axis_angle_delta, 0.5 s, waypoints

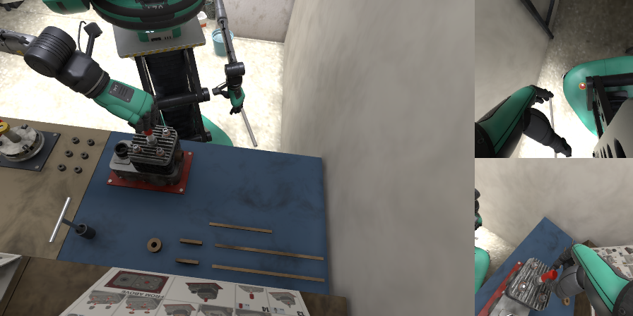R 413 -91 1024, -1 -1 -100, 42 91 -1, 7, tips 15 30 124, 16 60 126, 7 45 63, -10 43 56, -22 42 51. L 73 212 636, -60 -27 -76, -63 -43 65, 96, tips 15 12 123, 21 -106 124, 4 -106 125, -13 -107 122, -28 -104 102. Base. Camera 811 -29 1522, -44 20 -87, 31 95 6

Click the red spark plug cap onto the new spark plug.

right position: 0.0 0.0 -1.2; gripper: 0.0; thumb: 0.1 1.1 -0.3; index: 0.2 -1.1 -0.4; middle: 0.0 0.0 0.0; ring: 0.0 0.0 0.0; little: 0.0 0.0 0.0
left position: 0.0 0.0 0.0
